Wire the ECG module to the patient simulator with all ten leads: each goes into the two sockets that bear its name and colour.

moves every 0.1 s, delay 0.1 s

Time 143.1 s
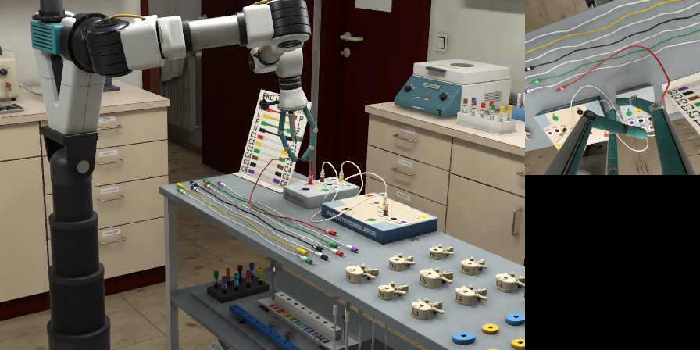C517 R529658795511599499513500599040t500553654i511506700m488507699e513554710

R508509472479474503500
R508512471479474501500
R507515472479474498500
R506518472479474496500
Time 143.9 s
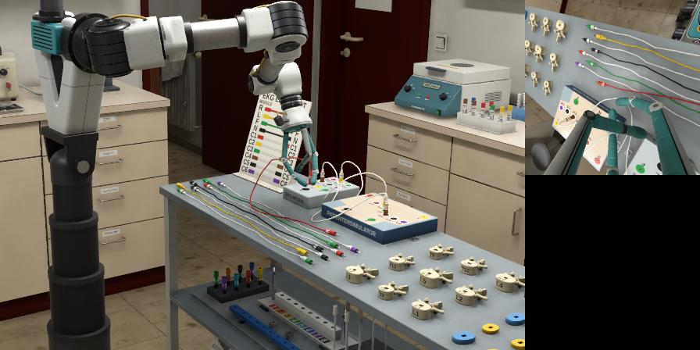C517 R536669772529588461455548575040t500553654i511506700m488507699e513561720

R507530473485480494500
R508536477489485496500e502539492
R508535483494492497500e501536493
R507529489e500532493
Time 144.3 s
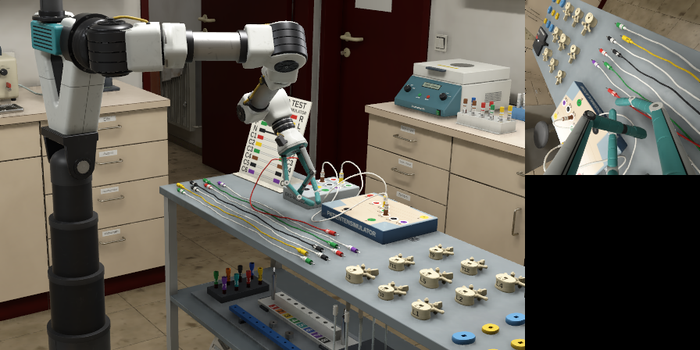C517 R540681763542579456445561557040t500553654i511506700m488507699e513573718

R505517495e499521494
R500510497e500517492
hold
hold
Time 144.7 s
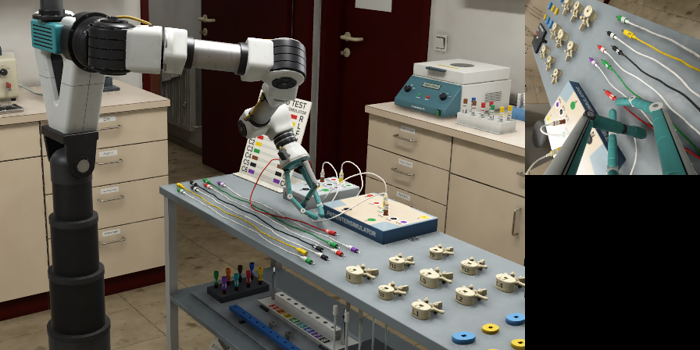C517 R542686762543579456445561556040t500553654i511506700m488507699e513579716

R499498500
hold
hold
R501503498
R504508495
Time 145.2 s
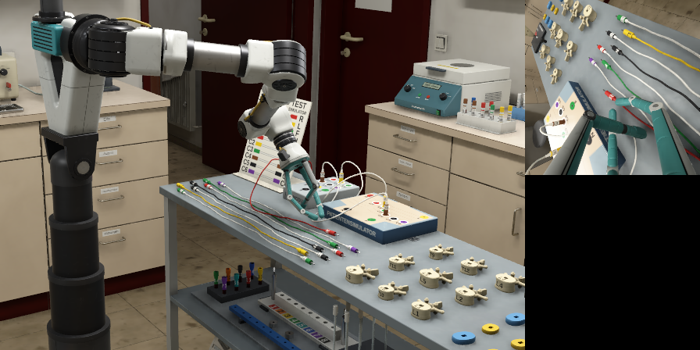C517 R542686761543579456445561556040t500553654i511506700m488507699e513580716

R507512492
R508514491
R507513492
R505512494
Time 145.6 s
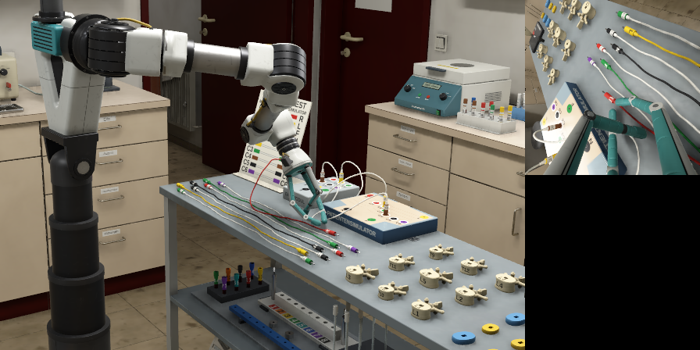C517 R545690759543579456445562556040t500553654i511506700m488507699e513582714

R503510496
R502508497
hold
R499502499m500500501
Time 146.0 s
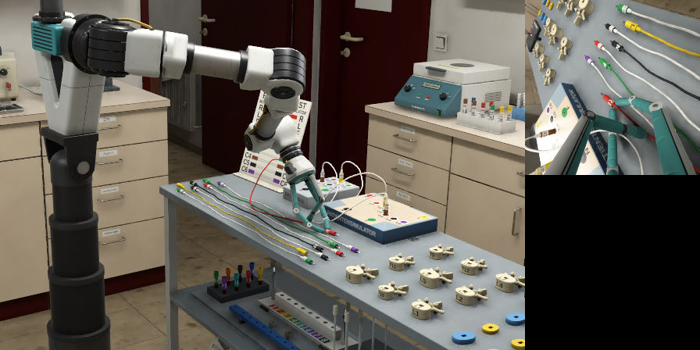C517 R546694757543579456445562556039t500553654i511505699m489506699e513584714

Ri501504501m499502502
Ri502505501m499503503
Ri503507502m498505503
Ri488497496m512496497
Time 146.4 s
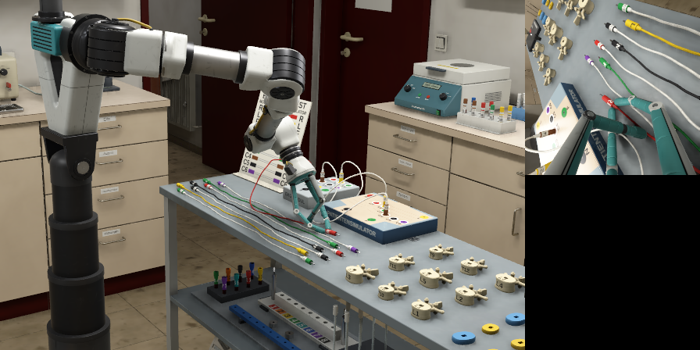C517 R546694757543579456445562556038t500553654i511505699m490505699e513584714

Ri484494494m515494494
Ri486495494
Ri489498496m511499496
Ri490500497m511501497
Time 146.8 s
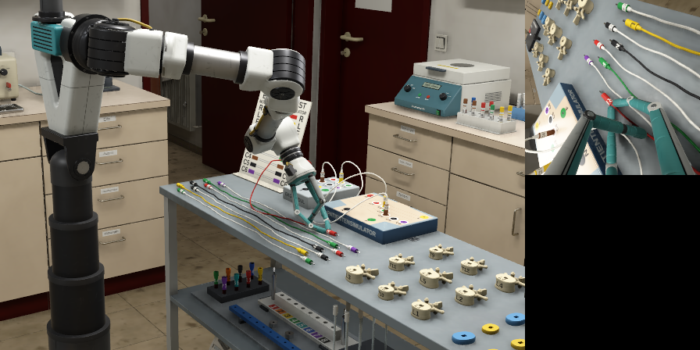C517 R546695757543579456445562556032t500553654i507502697m493501698e513584714

hold
hold
hold
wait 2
R494486505502501501500
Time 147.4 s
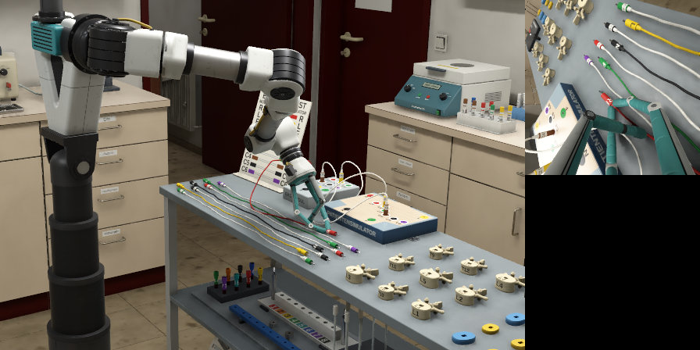C517 R546695757543579456445561556033t500553654i507503697m493502698e513584714

R489471511505503504500
R487452519510506506500e505471486
R489441523514509509500
R500441526520512511500
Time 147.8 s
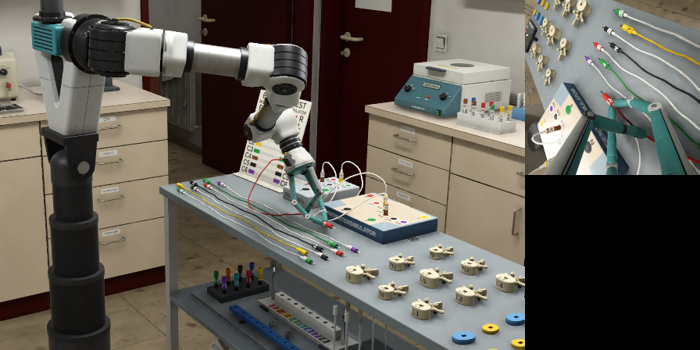C517 R543684762537584461445554563033t500553654i507503698m493502699e514576709

R513447524524514512500
R523454522527516513500
R527457522528516513500
R528460522528516512500
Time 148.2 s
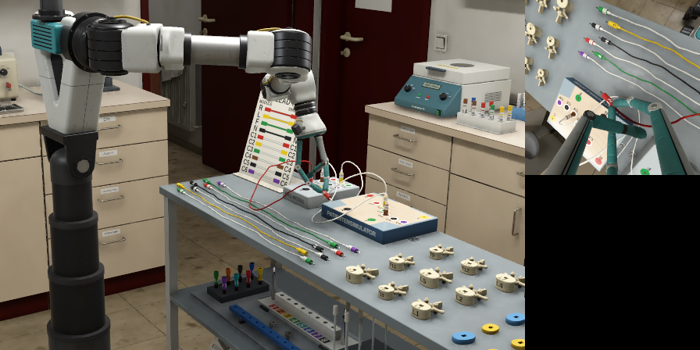C517 R546667772518597483452524584033t500553654i507503698m493502699e515569697

R528461522528515511500e499494472
R528465522529515510500e498497474
R528469522530515509500
R529476522530516507500
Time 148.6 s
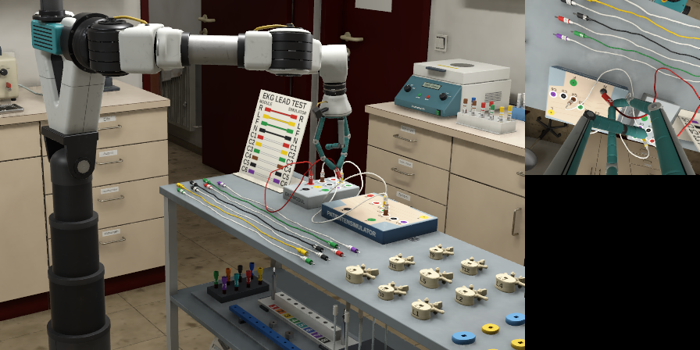C517 R556655782504599515468487594033t500553654i507503698m493502699e515568687

R529483523531516505500
R528490525531516502500
R528495526531516500500
R528499526531516499500
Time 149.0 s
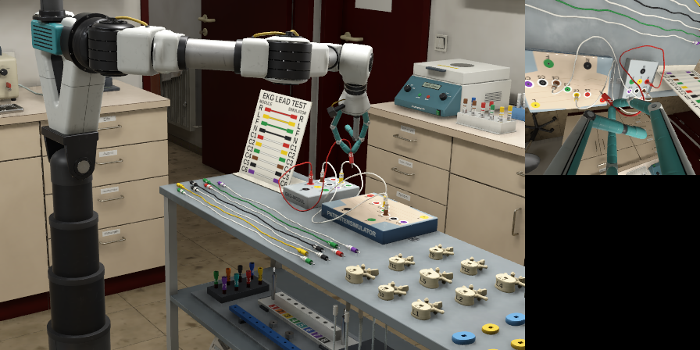C517 R567649793505587549488452587033t500553654i507503698m494502699e513573679

R527504526531516498500e496525489
R525512525529515498500
R520521523525513497500
R512530516517509498500
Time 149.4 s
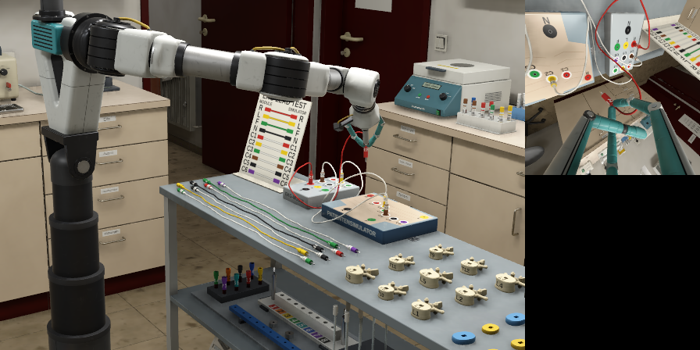C517 R578649804518565574502424565033t500553654i507503698m494502699e512582677

R505537509
R500540503504502499500
R497540501
R496536500
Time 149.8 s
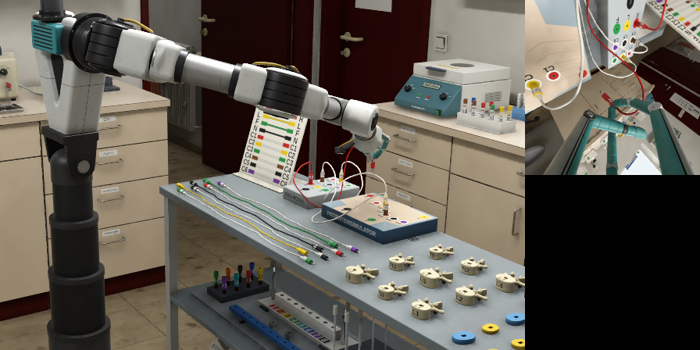C517 R581660807523556580504417556033t500553654i507503698m494502699e511589679

R497529500e498516510
R496519501
R497510500
hold
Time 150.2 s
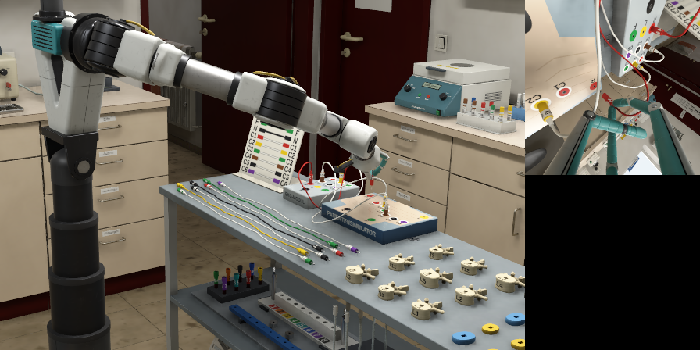C517 R581672807523555580504417556033t500553654i507503698m494502699e510595683

hold
hold
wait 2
R496497501
R495497502
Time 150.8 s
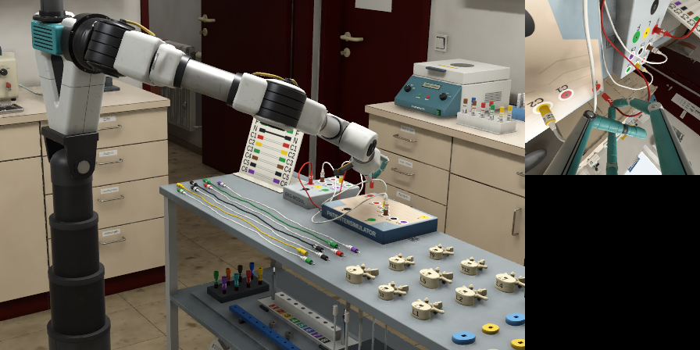C517 R581673807524555580504417556033t500553654i507503698m494502699e510595683

R495497501
hold
hold
hold
R498500500498500501500
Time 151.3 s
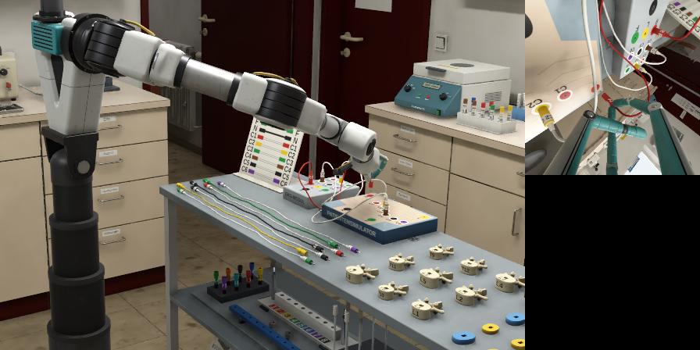C517 R581673807524555580504417556033t500553654i507503698m494502699e510595683

R499502499497500503500
R499503499
R498504500
R497504500499500500500
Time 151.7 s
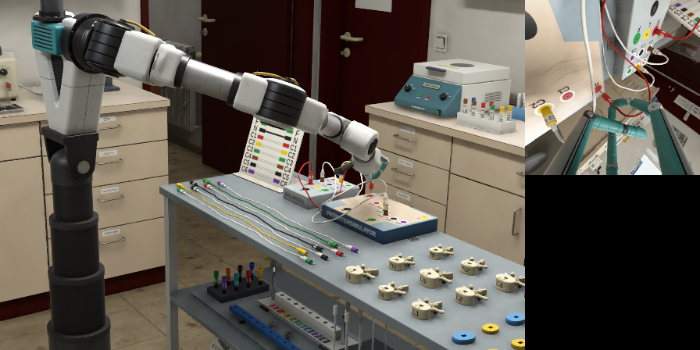C517 R581674807522557579506419558033t500553654i507503698m494502699e510595684

R497504500
R497504500
R497503500
hold
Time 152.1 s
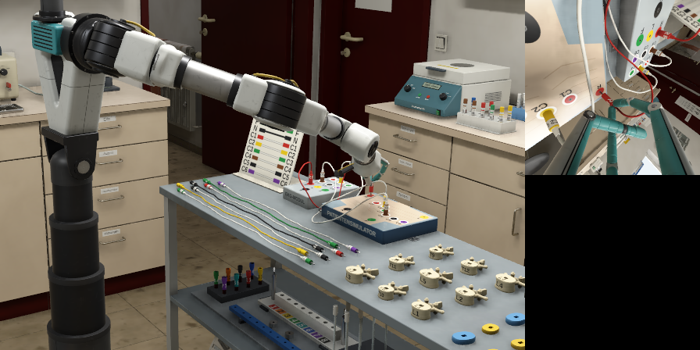C517 R581676807522558578506419558033t500553654i507504698m494503699e510597685

hold
hold
R497503499
R497506498
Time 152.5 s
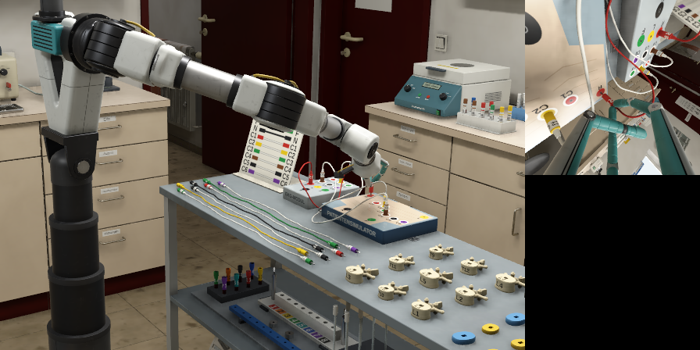C517 R581677806522558579506419558034t500553654i507505698m494504699e510597685

R497509498
R497511498
R496513498
R495514497
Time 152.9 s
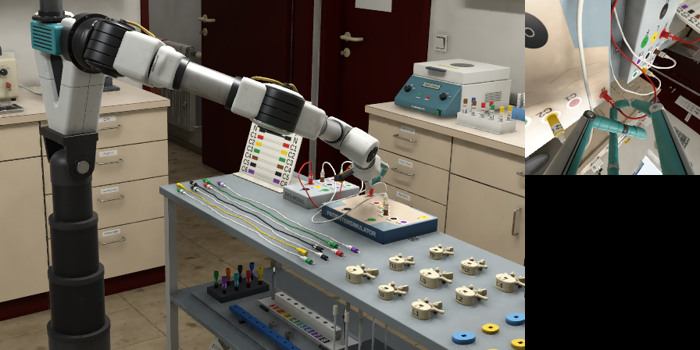C517 R581679806522557579506418558037t500553654i507509698m493508699e510599685

R495515497
R496516498i491491496m511491496
R496515498i491489496
R496511498
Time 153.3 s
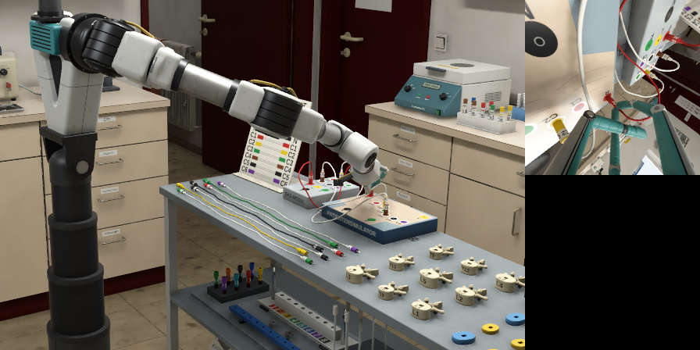C517 R581681805523557579506418557040t500553654i507512698m493511699e509601685

Ri491490496m510492496
R496509498
R497504500
R497498503
R498492505e503492503
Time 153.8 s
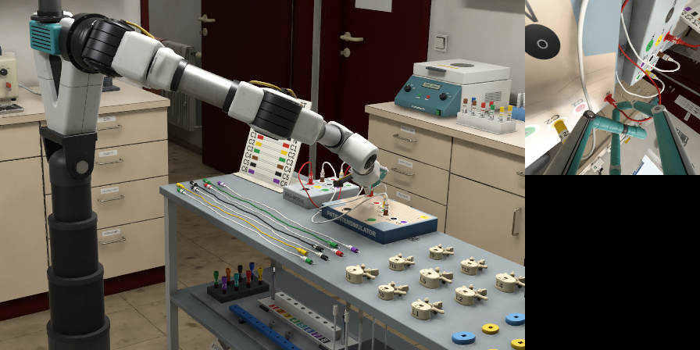C517 R581681805522557579506418557041t500553654i506512698m493512699e509601685

R498489506e504490504
R498491505i491494497m510496497
Ri492499497m509499497
Ri492502498m508500498
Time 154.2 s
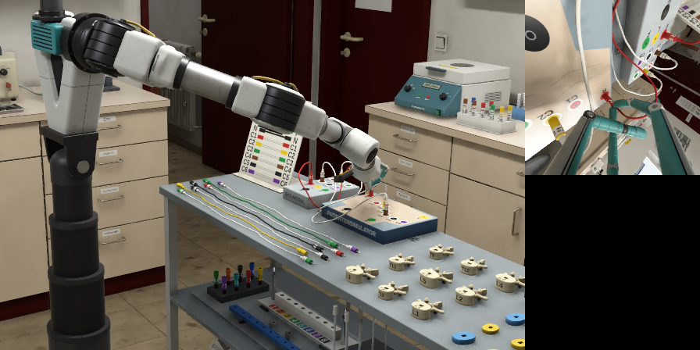C517 R581679806522558578506419558033t500553654i506504697m493504699e510597686

Rm508499498
Ri493502498
Ri507504500m495503500
Ri507504499m493505499
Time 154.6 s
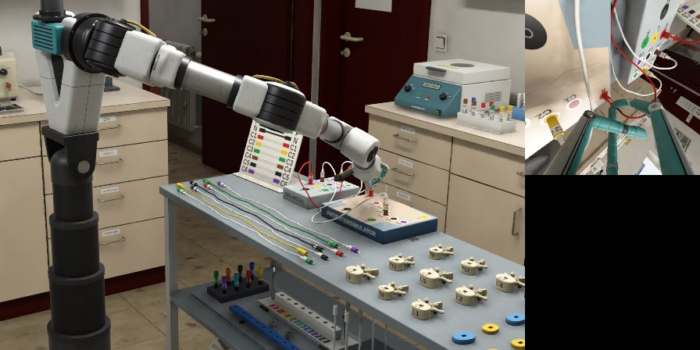C517 R581679806522558578506419558033t500553654i506504697m493503699e510597686

Ri506504498
Ri503502500
Ri500500502m501500501
Ri497498502m502499501
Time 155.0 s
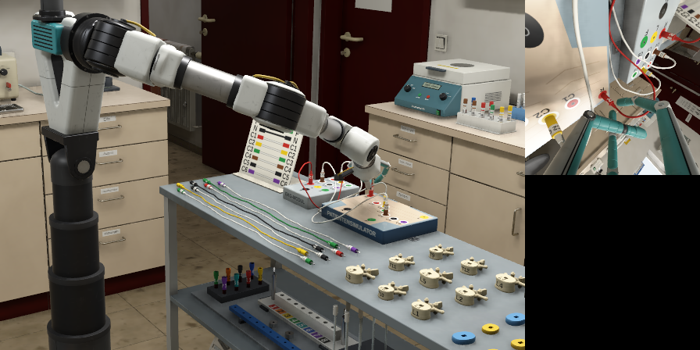C517 R581678807522558578506419558044t500553654i514509697m487508698e510597686

Ri498498502
Ri499499502
hold
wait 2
R496482496499501500500
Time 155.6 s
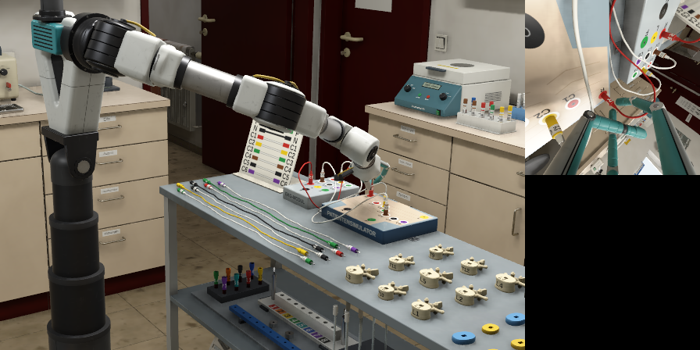C517 R581678807522558578506419558041t500553654i512507699m488507699e510597686

R494467492498503500500
R491452490497506501500
R486448490496508503500
R479452495494511506500
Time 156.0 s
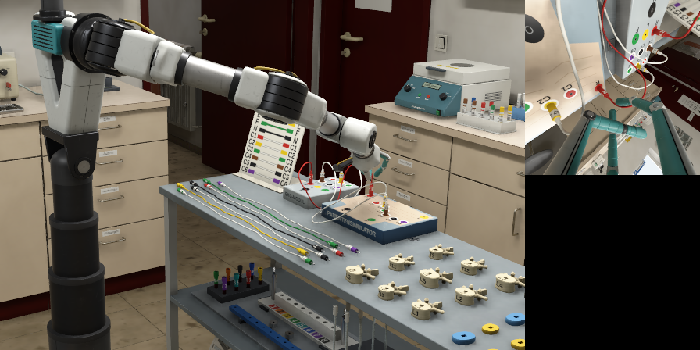C517 R580668804525560576509421560041t500553654i512507699m488507699e511588678

R469465505492517511500e497501489
R460478514490523515500
R456488521489527517500
R456492524489528517500
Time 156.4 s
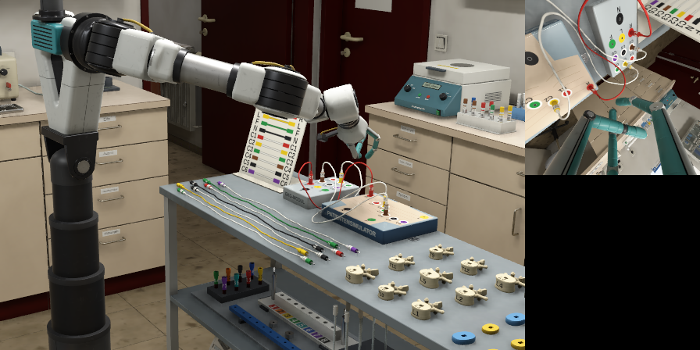C517 R570657804530572563533430563041t500553654i511507699m488507699e511588678

R456495524489529518500
R456496523488528518500
R456496523488528519500
R457496524488528518500e502494558
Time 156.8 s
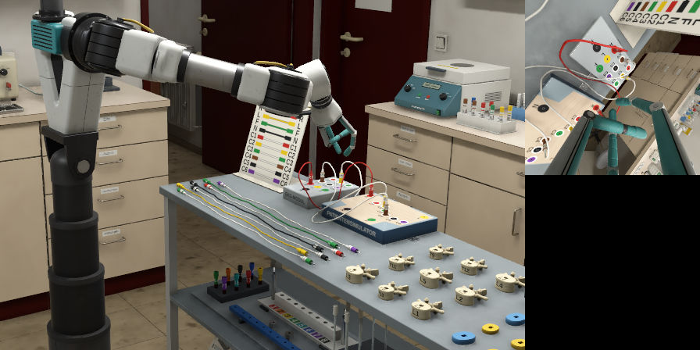C517 R555657811531586541568450554041t500553654i511507699m488507699e513589695

R457497524488528518500e499493560
R457497523488527518500e496493559
R457497523488527519500e492494558
R457498523489528519500e489496556
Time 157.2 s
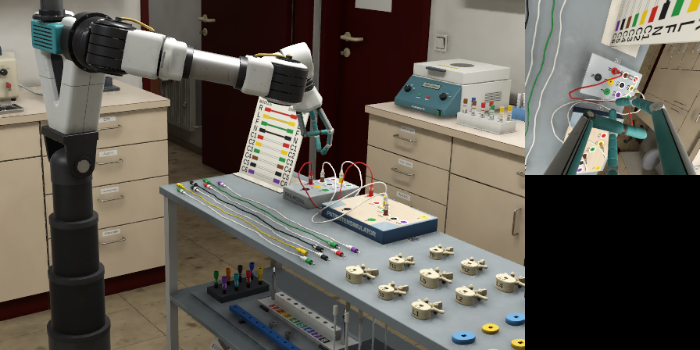C517 R539657818520596519591474532041t500553654i511507699m488507699e512586716

R457499523490528519500e487497553
R457502522492528519500
R457504521496528520500
R457509520499528520500
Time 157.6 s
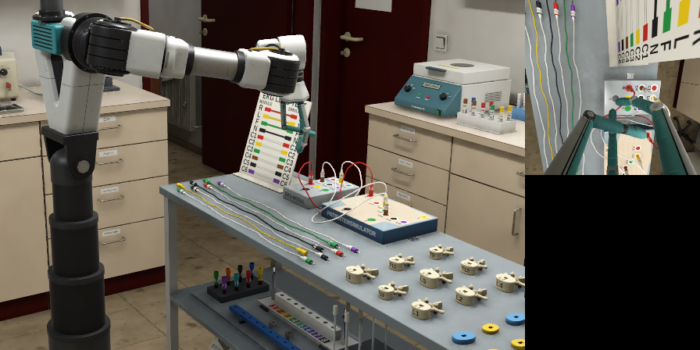C517 R523657825501600504600499500041t500553654i511507699m488507699e507586732

R457512518503528519500
R457515518507528518500
R457517517510529518500
R457519516511529518500e499532476
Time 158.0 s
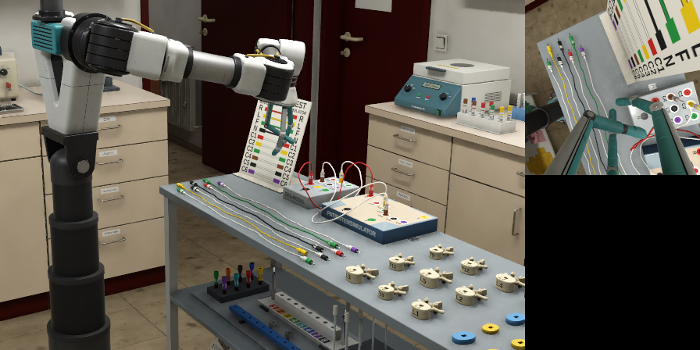C517 R507662833480597512591523467041t500553654i511507699m488507699e505595732

R457519515511528517500
R456519516512528517500
R455520516512528517500
R457524517511527516500
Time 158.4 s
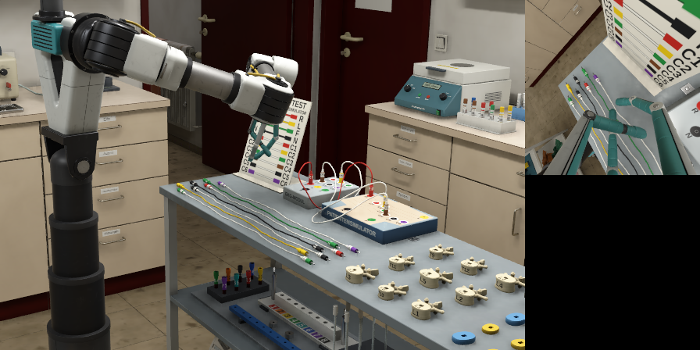C517 R491669840469589534568546443041t500553654i511507699m488507699e504607722

R462531517509521513500
R471536517506515509500
R481535514504508505500
R489528511
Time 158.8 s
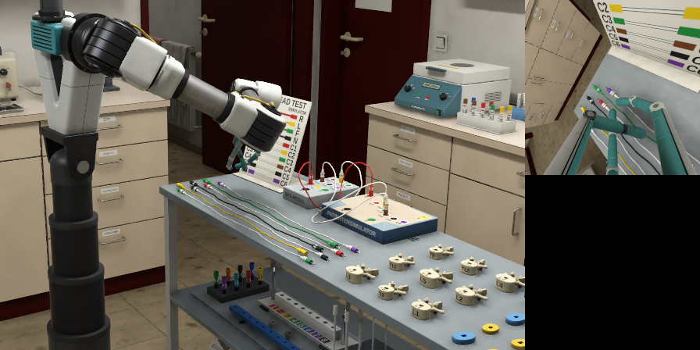C517 R480678846466580549546560434041t500553654i511507699m488507699e499618719

R494517506e495506504
R496508503
hold
hold
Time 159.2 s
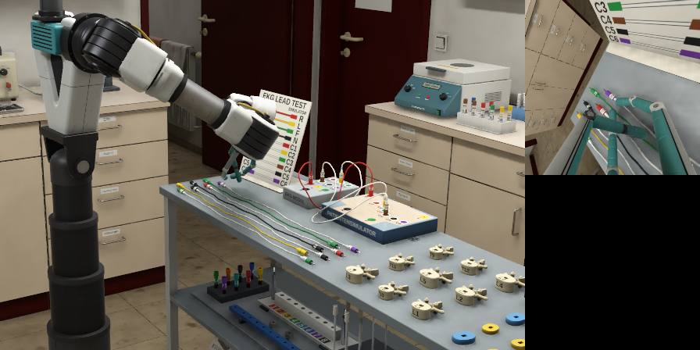C517 R477686849466579552543562434041t500553654i511507699m488507699e496622720

R499499500
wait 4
R500499500
R501500499
hold
hold
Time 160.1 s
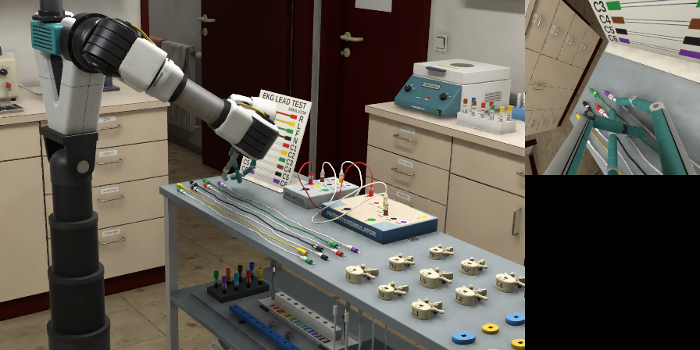C517 R478686849466579552543562434041t500553654i511507699m488507699e497622720

hold
R496503504
R494507507
R491512510
R491513511
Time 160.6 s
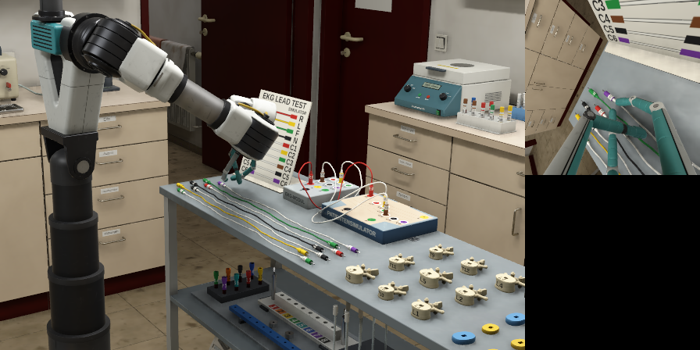C517 R477688850466579552543562434041t500553654i511507699m488507699e495623722

R492513509
R494511507
R496510505
R497509504
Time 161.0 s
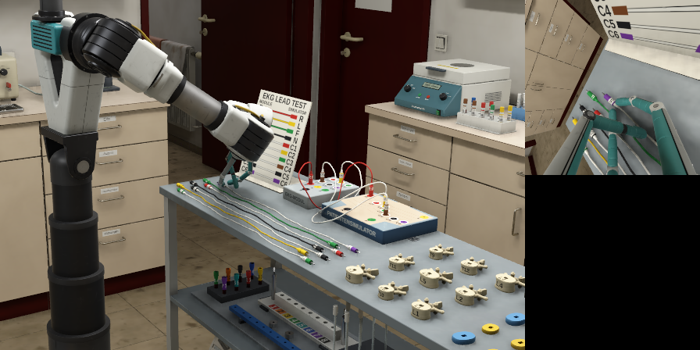C517 R474692853466579552543562434041t500553654i511507699m488507699e493625725

R497506502
Rm500500501
Ri501502501
Ri501504502m499502503
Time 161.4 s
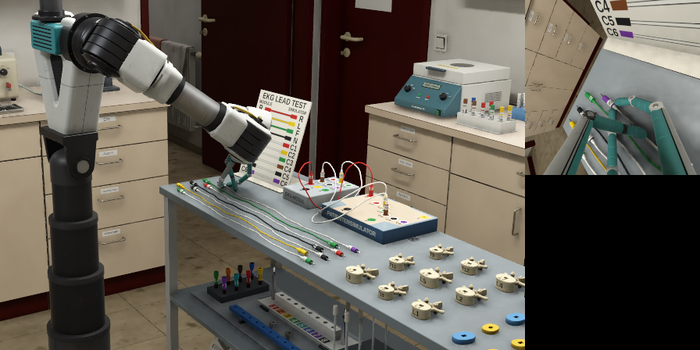C517 R474694854466579552543562434039t500553654i511505699m489505699e492625726

Ri502505502m498504503
Ri502506502m497505503
Ri484494494m516493494
hold
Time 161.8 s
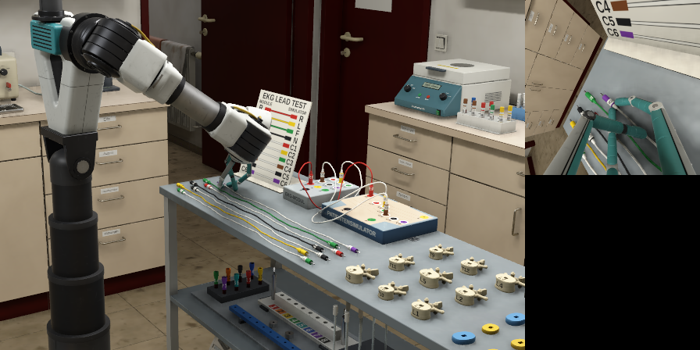C517 R474694854466579552543562434036t500553654i509505699m492504700e492625726

Ri488495495m512495495
Ri491499497m511501497
Rm510502497
hold
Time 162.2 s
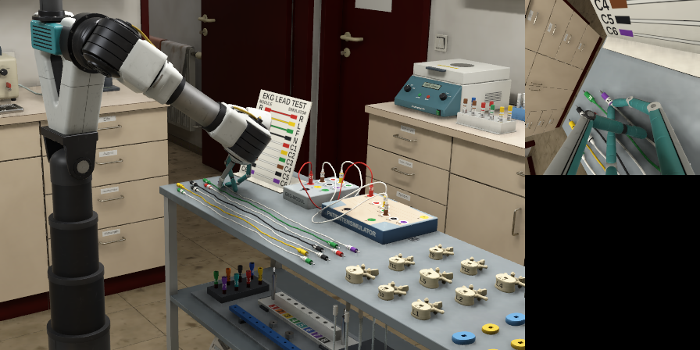C517 R474695854466579552543562434032t500553654i507503698m493501699e492626726

hold
hold
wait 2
R503486495497498498500
R507472489495495496500
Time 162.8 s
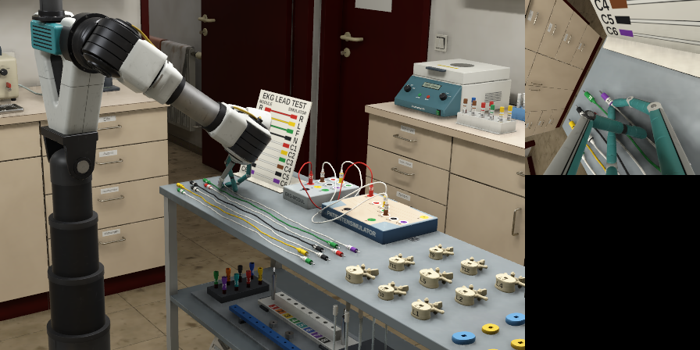C517 R474695854466579551543562434032t500553654i507503698m493502699e492625726

R514455483492493493500e521468502
R519447480489490491500e524458506
R528445482485487487500e522449518
R535449486483484483500e516446530
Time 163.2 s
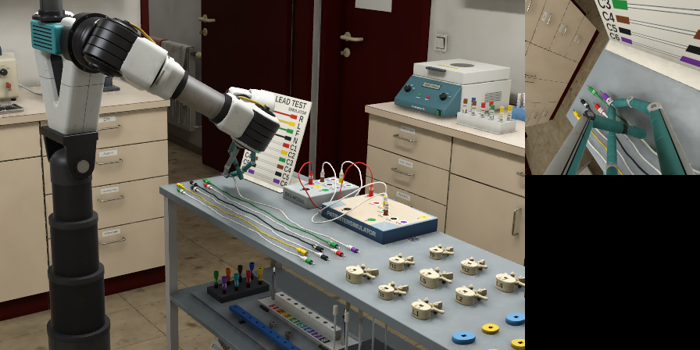C517 R479682848469585543552553433033t500553654i507503698m493502699e498616726

R539455490482483480500
R540459492481482479500
R540461493481482478500
R540462493481482478500
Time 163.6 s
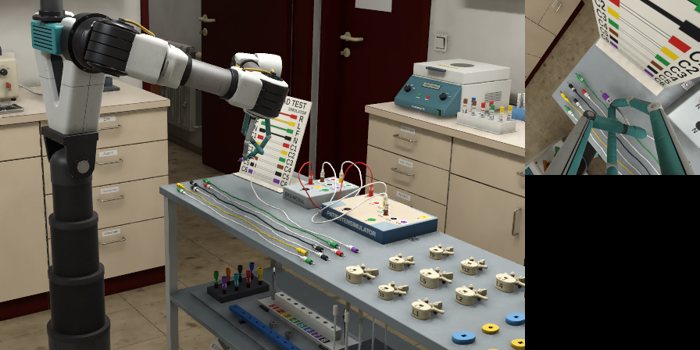C517 R495665842485598516576521439033t500553654i507503698m493502699e502594740

R540464492482482477500
R540467492483482477500
R541472491484482476500
R543477490486483475500e494476515
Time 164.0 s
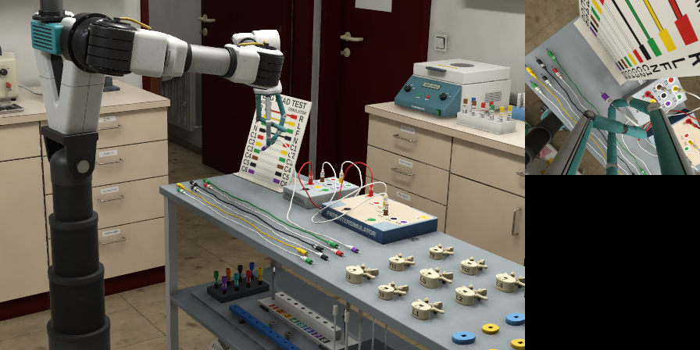C517 R512654838512599494589487457033t500553654i507503698m493502699e499582751

R544484488488483474500e499482505
R546490487490482473500e504488495
R546496486492482473500e508495487
R547500485493482473500e510499484
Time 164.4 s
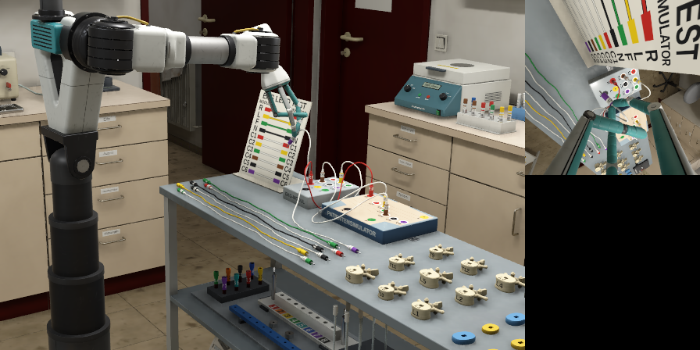C517 R531648833544589486587454480033t500553654i507503698m493502699e500576750

R548502485494482473500e512502479
R546505485494482473500e511505480
R540513487495484477500e509510482
R531522490496488481500e504515488
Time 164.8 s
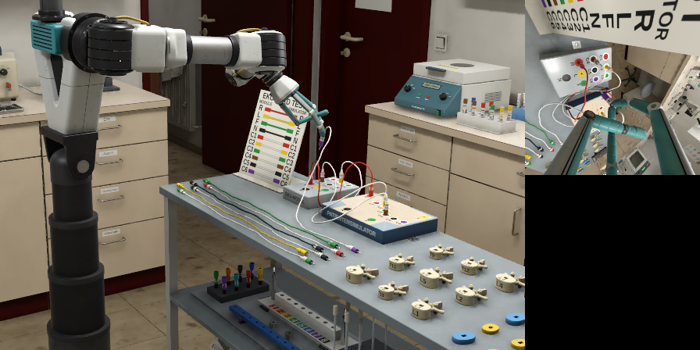C517 R548648829569572492572430500033t500553654i507503698m493502699e503577745

R518532494498492489500e501520494
R507536497e497522500
R501537500e494524505
R498537500e493523505
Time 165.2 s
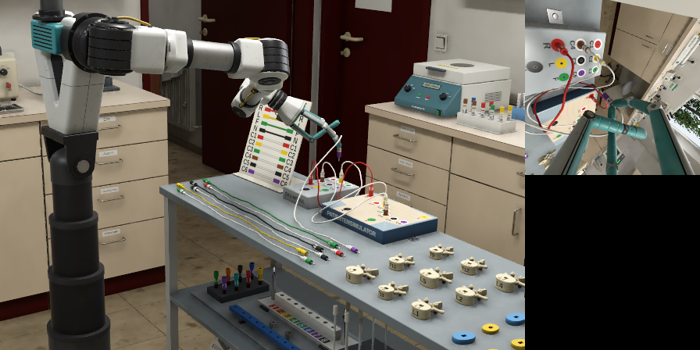C517 R557657826581559498559420510033t500553654i507503698m493502699e504582742

R498534500e493521505
R498528500e493519506
R499518500e495512504
R498509500
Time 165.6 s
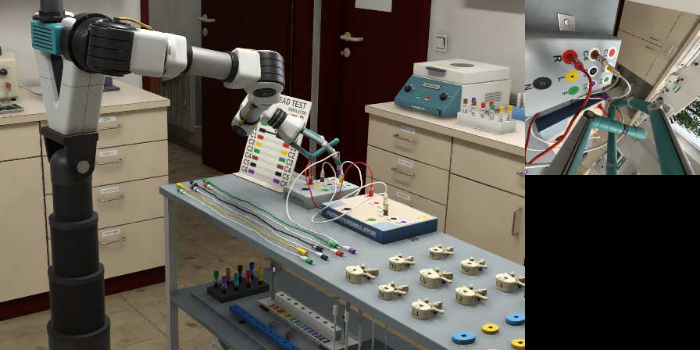C517 R557670827581559498559420510033t500553654i507503698m493502699e501591744

hold
hold
hold
hold
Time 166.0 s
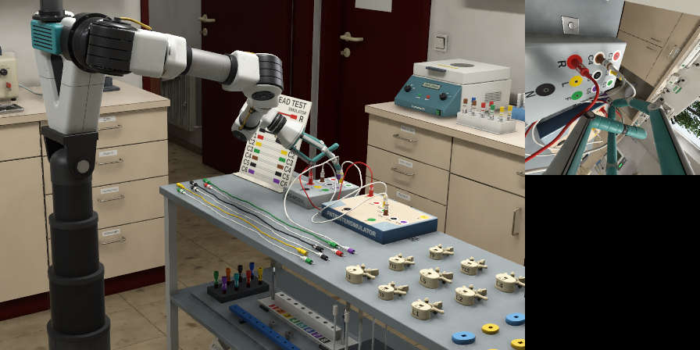C517 R557672827581559499559420510033t500553654i507503698m493502699e501591744

hold
R498501499500500502500
R498503498500500504500
R498505498500500504500
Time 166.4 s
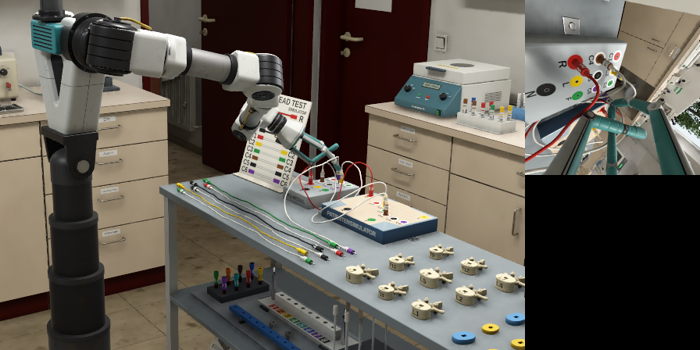C517 R557673826580561499560421510033t500553654i507503698m493502699e501591744

R498505499
R498505500
R498504500
R499504500
